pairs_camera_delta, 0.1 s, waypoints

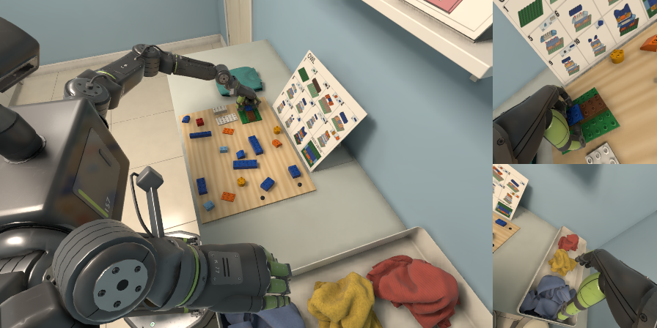R -9 173 377, 3 60 80, 99 -15 7, 96, tips 15 -12 123, 21 106 124, 4 106 125, -13 107 122, -28 104 102. L 9 -257 1178, 3 64 77, -96 23 -16, 23, tips 16 -21 107, 17 -73 108, 7 -45 63, -10 -43 56, -22 -42 51. Base. Camera 820, -3 -60 -80

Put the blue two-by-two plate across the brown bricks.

R: position x=+0 y=+0 z=+0 rotation rx=+0.1 ry=+0.0 rz=+0.0 | L: position x=+0 y=+0 z=+0 rotation rx=+0.8 ry=-0.2 rz=+0.0 grip=+15 thumb thumb_x=-1 thumb_y=+11 thumb_z=+10 index index_x=-3 index_y=-17 index_z=+14 middle middle_x=+0 middle_y=+2 middle_z=+6 ring ring_x=+1 ring_y=+3 ring_z=+4 little little_x=+0 little_y=+1 little_z=+3 | base forward=+0 left=-1 turn_left=+0.0
